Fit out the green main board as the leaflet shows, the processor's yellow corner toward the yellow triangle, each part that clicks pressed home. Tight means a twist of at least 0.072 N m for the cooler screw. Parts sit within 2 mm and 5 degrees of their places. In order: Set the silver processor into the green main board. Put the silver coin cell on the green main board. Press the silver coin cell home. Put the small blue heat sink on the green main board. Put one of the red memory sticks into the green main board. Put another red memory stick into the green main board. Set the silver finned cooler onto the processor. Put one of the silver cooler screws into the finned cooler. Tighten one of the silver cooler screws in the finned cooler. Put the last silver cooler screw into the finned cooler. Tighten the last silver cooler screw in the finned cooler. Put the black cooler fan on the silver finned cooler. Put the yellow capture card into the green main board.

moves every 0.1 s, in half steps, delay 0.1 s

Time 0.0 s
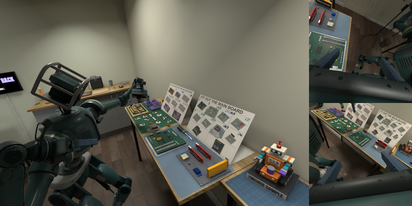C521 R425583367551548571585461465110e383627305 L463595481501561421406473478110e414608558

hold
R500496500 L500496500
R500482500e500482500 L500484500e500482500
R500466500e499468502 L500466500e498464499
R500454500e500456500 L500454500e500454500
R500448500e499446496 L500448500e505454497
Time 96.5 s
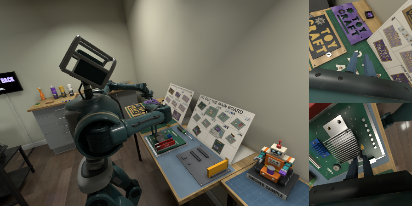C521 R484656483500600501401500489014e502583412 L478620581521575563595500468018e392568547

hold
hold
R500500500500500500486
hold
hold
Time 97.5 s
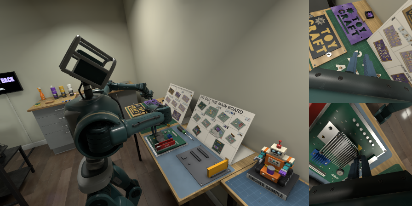C521 R483656483500600501405500530008e502583413 L478620581521575563595500468018e392568547

R502500501500604500500
R502500501500604500500
R502500501500604500500
R502500501500604500500
R502500501500604500500
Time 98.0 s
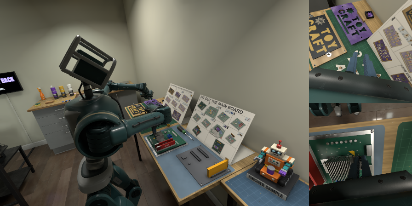C521 R483656483500600500462500593008e502584413 L478620581521575563595500468018e392568547

R502500501500604500500
R502500499501602498500
R502500499501602498500
R502500499500604500500
R502498499500604500500
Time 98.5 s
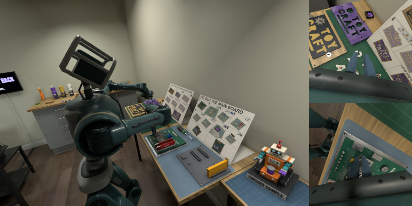C521 R483656483500600501555499583008e502584412 L478620581521575563595500468018e392568547

R502498499500604500500
R502498499500604500500
R502498499500602500500
R502498499500602500500
R502498499500604500500e501510496
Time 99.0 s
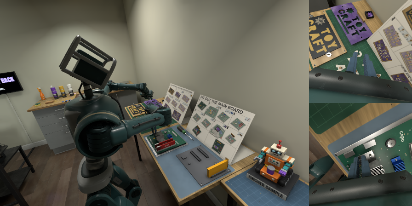C521 R484656483500600501600500501008e502585412 L478620581521575563595500468018e392568547

R501498498500604500500
R501498498500604500500
R501498498500604500500
R501498498500602500500
R501498498499602502500
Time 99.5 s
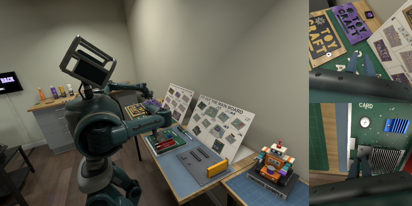C521 R484657483500600501557500418008e502587412 L478620581521575563595500468018e392568547

R500498500499604502500
R500498500500604500500
R500498500500602500500
R500498500500602500500
R500498500500604500500
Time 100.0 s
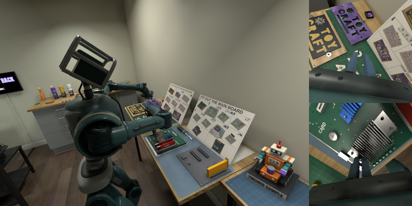C521 R484657483500600500464500407008e502589411 L478620581521575563595500468018e392568547

R500498500502604501500
R499496502502580501500
R499496502500538500500
R499496502500510500500
hold
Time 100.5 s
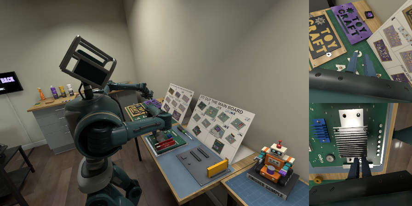C521 R484657483500600500414500449008e501591411 L478620581521575563595500468018e392568547

hold
R499496502500498500510
R499496502502498501506
R500500500
R501502498500500500500
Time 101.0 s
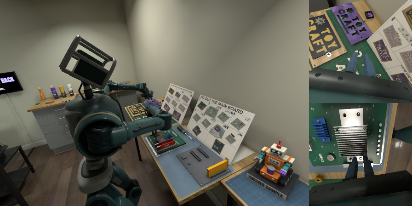C521 R484656483500600501414501448014e502591411 L478620581521575563595500468018e392568547

R501496498
R500488500
R500486500500476500500
R500492500500436500500
R500498500500406500500
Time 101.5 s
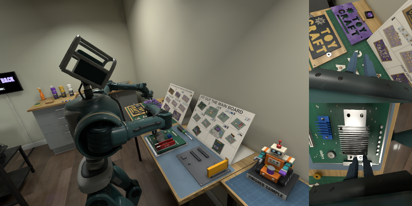C521 R484654483500600501422500437014e502590411 L478620581521575563595500468018e392568547

R500500500498398499500
R500500500498398499500
R500500500500396500500
R500500500500396500500
R500500500501396498500
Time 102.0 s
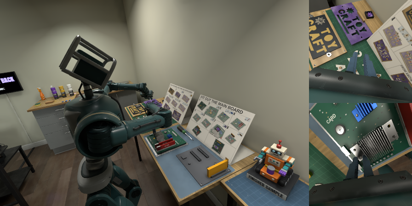C521 R484654483500600500516500401014e502587411 L478620581521575563595500468018e392568547

R500500500501396498500
R500500500500398500500
R500500500500398500500
R500500500500396500500
R500500500500396500500
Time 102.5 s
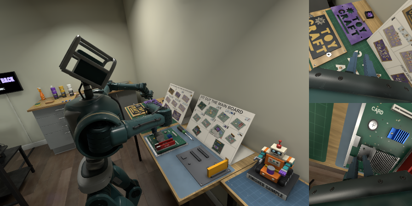C521 R484654483500600501591500458014e502585412 L478620581521575563595500468018e392568547

R500500500500398500500
R500500500500398500500
R500500500500396500500
R500500500500396500500
R500500500501396498500
